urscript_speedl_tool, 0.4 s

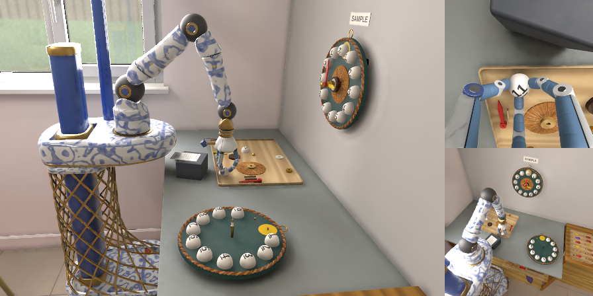R 29 618 1271, 0 100 0, 42 0 91, 30, tips 0 -24 146, 22 13 146, -17 10 145. Base. Camera 660, 1 38 92, 100 -3 0

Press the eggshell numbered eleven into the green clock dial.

speedl(in_tool([-0.072, -0.083, -0.069, 0.00, -0.01, 1.02]), a=5)
rq_move(227)
set_thumb([0.000, 0.009, -0.007])
set_index([-0.011, -0.007, -0.010])
set_middle([0.010, -0.007, -0.013])
set_base([0.000, 0.000, 0.000])
